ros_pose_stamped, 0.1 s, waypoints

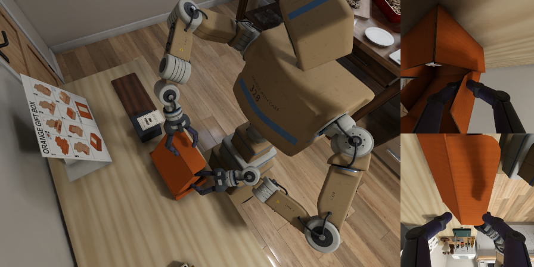R 451 -19 1089, 0 46 -89, -100 3 2, 54, tips 0 -36 146, 0 35 147. L 473 86 962, 78 -44 -45, 49 87 0, 0, tips 0 6 144, 0 -8 147. Base. Camera 593 248 1781, -29 -37 -88, -85 52 6
right_pose: {position: {x: 0.4506, y: -0.0187, z: 1.0886}, orientation: {x: -0.673, y: 0.700, z: 0.174, w: 0.164}}
right_gripper: {position: 0.0544}
right_thumb: {thumb_x: 0.0000, thumb_y: -0.0358, thumb_z: 0.1463}
right_index: {index_x: 0.0000, index_y: 0.0352, index_z: 0.1467}
left_pose: {position: {x: 0.4735, y: 0.0859, z: 0.9622}, orientation: {x: 0.213, y: 0.824, z: -0.133, w: 0.508}}
left_gripper: {position: 0.0000}
left_thumb: {thumb_x: 0.0000, thumb_y: 0.0057, thumb_z: 0.1442}
left_index: {index_x: 0.0000, index_y: -0.0084, index_z: 0.1469}
base: {forward: 0.0000, left: 0.0000, turn_left: 0.000}

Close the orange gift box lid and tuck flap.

right_pose: {position: {x: 0.4506, y: 0.0149, z: 1.0730}, orientation: {x: -0.680, y: 0.695, z: 0.171, w: 0.162}}
right_gripper: {position: 0.0537}
right_thumb: {thumb_x: 0.0000, thumb_y: -0.0352, thumb_z: 0.1461}
right_index: {index_x: 0.0000, index_y: 0.0350, index_z: 0.1466}
left_pose: {position: {x: 0.4744, y: 0.0859, z: 0.9597}, orientation: {x: 0.216, y: 0.824, z: -0.132, w: 0.507}}
left_gripper: {position: 0.0008}
left_thumb: {thumb_x: 0.0000, thumb_y: -0.0025, thumb_z: 0.1410}
left_index: {index_x: 0.0000, index_y: 0.0166, index_z: 0.1319}
base: {forward: 0.0007, left: -0.0008, turn_left: 0.001}
